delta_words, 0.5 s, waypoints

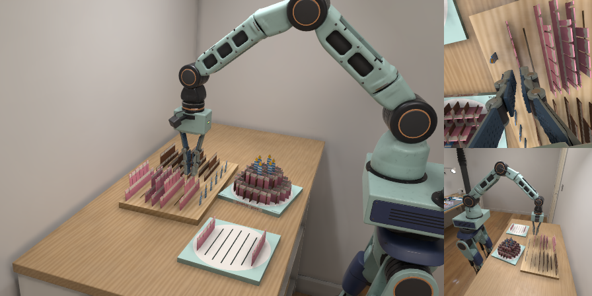R -58 546 1177, 0 100 0, -95 0 31, 10. Base. Camera 669, 2 37 93, 100 -6 0

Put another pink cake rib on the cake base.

R left 1 down 23 away 1 tipaway 0 B500500500
